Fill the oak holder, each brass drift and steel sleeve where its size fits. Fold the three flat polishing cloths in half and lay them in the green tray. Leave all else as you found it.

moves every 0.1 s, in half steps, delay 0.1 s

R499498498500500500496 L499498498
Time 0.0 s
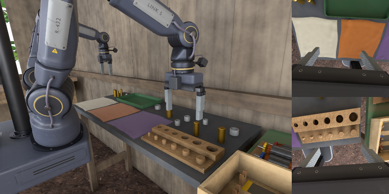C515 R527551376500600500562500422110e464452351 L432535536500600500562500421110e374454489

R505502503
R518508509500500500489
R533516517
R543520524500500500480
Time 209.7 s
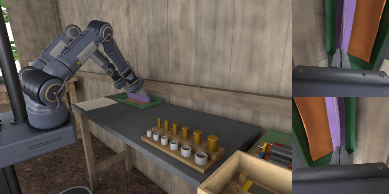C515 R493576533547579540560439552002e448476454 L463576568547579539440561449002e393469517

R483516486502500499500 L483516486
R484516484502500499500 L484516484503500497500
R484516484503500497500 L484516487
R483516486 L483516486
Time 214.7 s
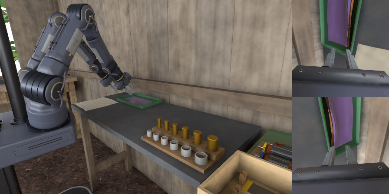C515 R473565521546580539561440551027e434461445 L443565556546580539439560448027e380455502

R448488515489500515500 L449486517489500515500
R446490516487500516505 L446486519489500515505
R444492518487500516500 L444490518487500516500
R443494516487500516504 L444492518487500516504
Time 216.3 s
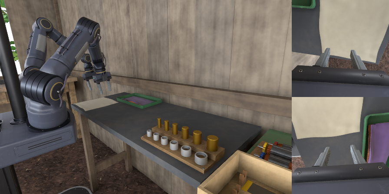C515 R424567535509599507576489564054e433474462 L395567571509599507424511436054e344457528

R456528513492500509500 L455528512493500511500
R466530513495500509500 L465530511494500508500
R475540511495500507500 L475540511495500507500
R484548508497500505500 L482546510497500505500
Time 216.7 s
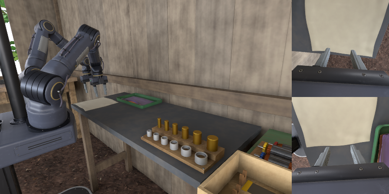C515 R417574538503600502576497564054e431481468 L387574574503600502424503435054e346460533

R490548506498500504500 L490548506498500504500
R494544502498500504500 L493544504498500504500
R496534501 L496534501
R497522500 L497520500
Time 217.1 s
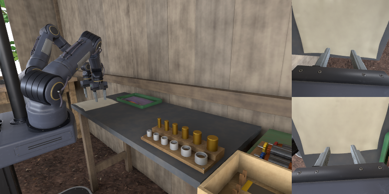C515 R415584540500600500576500565054e431488472 L386584575500600500423500436054e349465538

R499510498 L499508498
hold
hold
hold
R500504497 L499504498
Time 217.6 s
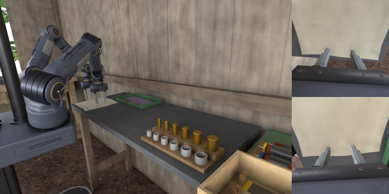C515 R415585540500600500576500565054e431488472 L385584575500600500424500436054e350466539

R500510497 L497510497
R499516496500502500500 L499516496
R499516496 L499516496
R499516496 L500514497
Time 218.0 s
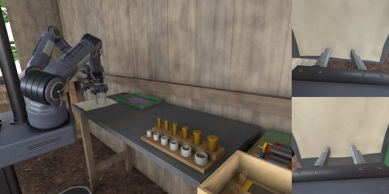C515 R415588540500600500577500564054e431490473 L385587575500600500424500436054e351467540

R500512497 L499512498
R499510498 L500508497
R499506498 L500506497
R499504498 L500504497
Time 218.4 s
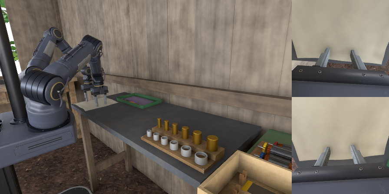C515 R415590540500600500577500564054e431491474 L385590575500600500424500436054e351468541

R500502497
L499502498
R500504497
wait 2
R500504497500500500495 L499502498500502500495
hold
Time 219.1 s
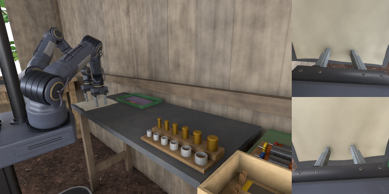C515 R415590540500600500577500564054e431491474 L385590575500600500423500436054e352469542

L499502498500500500500
hold
hold
hold
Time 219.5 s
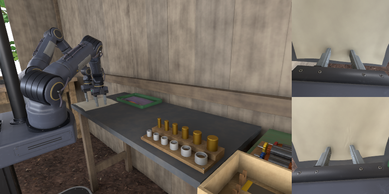C515 R415590540500600500577500564050e431491474 L385590575500600500423500436050e352469542

R500504497500500500494 L500502497500500500494
hold
hold
hold
R500504497500500500494 L500502497500500500494
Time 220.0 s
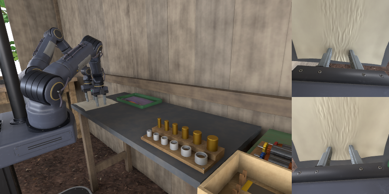C515 R415590540500600500577500564045e431491474 L385590575500600500423500436044e352469542

hold
hold
hold
R499504496500500500494 L497502497500500500495
hold
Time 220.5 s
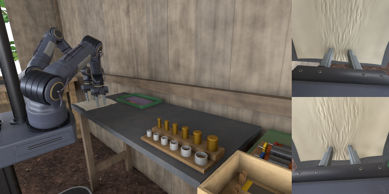C515 R415590540500600500577500564035e431491474 L385590575500600500423500436035e352469542

hold
hold
R500504497500498500494 L500502497500500500494
hold
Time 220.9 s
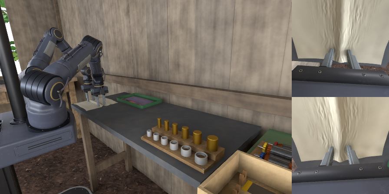C515 R415590540500600500577500564029e431491474 L385590575500600500423500436029e352469542

hold
hold
R500504497500500500495 L500502497500500500494
hold
hold
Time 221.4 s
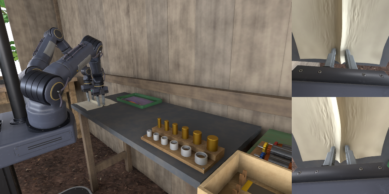C515 R415590540500600500577500564025e431491474 L385590575500600500423500436024e352469542

hold
R499504496500500500493 L499502496500500500495
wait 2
R500504497
R500504497500500500495 L500502497499500498494
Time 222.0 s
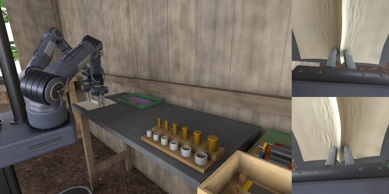C515 R415590540500600500577500564019e431491474 L385590575500600500423500436019e352469542

hold
hold
hold
R500504497500500500495 L499502498500500500495
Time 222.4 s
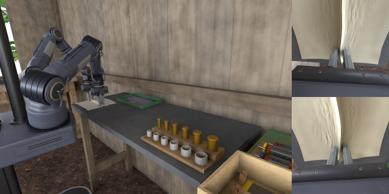C515 R415590540500600500577500564015e431491474 L385590575501600500424500436014e351469542

hold
hold
hold
R499504496500500500497 L500502497500502500497
hold
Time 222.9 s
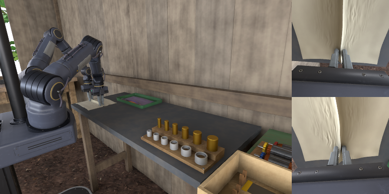C515 R415590540500600500577500564005e431491474 L385590575501600500424500436004e351469542

R500504497500500500503 L500502497500500500504
hold
R500504497500500500495 L500502497500500500495
hold
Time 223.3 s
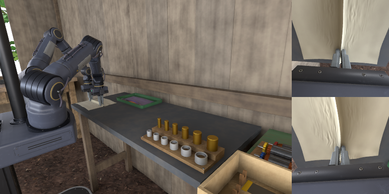C515 R415590540500600500577500564005e431491474 L385590575500600500423500436005e351469542

hold
hold
hold
hold
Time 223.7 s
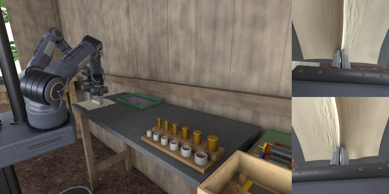C515 R415590540500600500577500564002e431491474 L385590575500600500423500436002e351469542

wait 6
R500494497 L500492497
R500484497 L500482497
R500468497 L499468498
R499456496 L497456497
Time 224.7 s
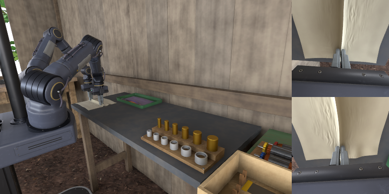C515 R415587540500600500577500564002e431490473 L385587575500600500423500436002e350467540

R499450496 L499450496
R499450496 L500450497
R500450497 L499450498
R500448497 L499448498
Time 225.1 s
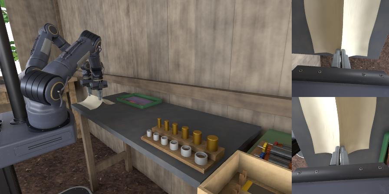C515 R415577539500600500577500564002e431484470 L385577575500600500423500436002e347462535

R500450497 L500448497
R499448498 L500448497
R502450499 L500450497
R503446497500500497500 L503448497502500499500
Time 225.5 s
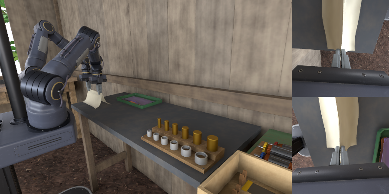C515 R415567540500600500577500564002e430480468 L385567575501600500423500436002e343458530

R507448496 L509446498
R513448497503500497500 L513446497503500497500
R519454497503500497500 L517454496503500497500
R520464496505500496500 L520464496503500497500
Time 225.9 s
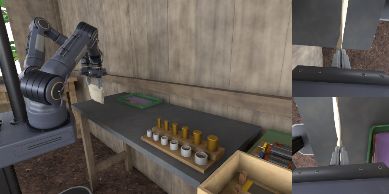C515 R418557539502600501577498564002e430476464 L388556575502600501423503436002e341455526

R522474495503500495500 L523474496503500495500
R526480494503500495500 L526480494503500495500
R530484493503500495500 L530484493505500496500
R536484490505500496500 L535484492506500495500
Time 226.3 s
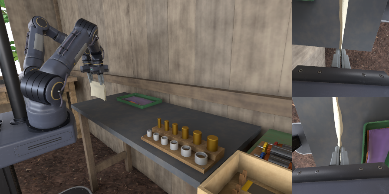C515 R423552539505600504576493564002e431473462 L393552574505600504423506436002e341455525

R539486491505500493500 L538486492505500493500
R544486490505500493500 L542486491505500493500
R545488491506500492500 L545488491505500493500
R549490490506500492500 L549488490506500492500
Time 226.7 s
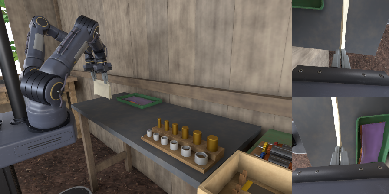C515 R432550538510599508576488564002e434471458 L402550573509599507424512436002e343454524

R551490489506500492500 L551490489506500492500
R552490490505500493500 L551490489506500492500
R552492490506500492500 L552492490506500492500
R552494490506500492500 L552492490506500492500
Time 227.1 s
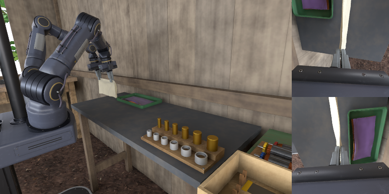C515 R442548536515598512575481563002e437469454 L412548572515598511425519437002e346455525

R552492490506500492500 L550494492506500492500
R552494493506500492500 L552494493506498492500
R549496493506500492500 L549496496506498492500
R549496496506498492500 L547496494508500494500
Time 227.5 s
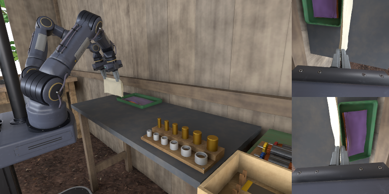C515 R453547535520597516574474562002e440468451 L423547571520597516426525437002e351456526

R546498496506500492500 L544496497508500494500
R547498497508500494500 L544498497506500492500
R546498498506500492500 L546500498506500492500
R546498498506500492500 L546498498506500492500
